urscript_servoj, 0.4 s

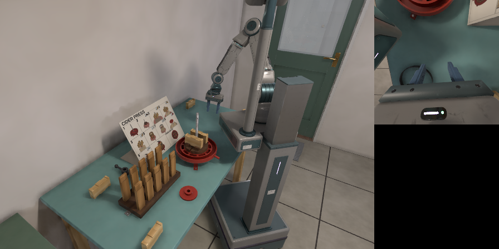R joints 7 35 50 140 -44 25 -60, 289 220 173, -12 10 -99, 64 76 0, 56. Torso joints 597. Base. Camera -982 698 894, 83 -20 -53, -22 -97 1
servoj([0.1185, 0.6059, 0.8776, 2.4390, -0.7619, 0.4315, -1.0530])
rq_move(126)
set_torso([0.597])
set_base([0.000, 0.000, 0.0000])

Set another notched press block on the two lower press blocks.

servoj([0.0757, 0.5144, 0.5334, 2.4799, -0.7685, 0.2808, -0.7066])
set_base([0.000, 0.000, 0.0003])
